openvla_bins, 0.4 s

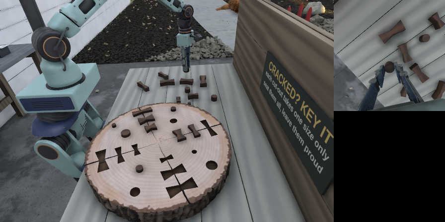R 109 -253 1175, 9 80 59, -41 57 -71, 32. Base. Camera 574, -8 -80 -59

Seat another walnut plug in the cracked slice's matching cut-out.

126 156 58 128 128 128 42 128 128 128
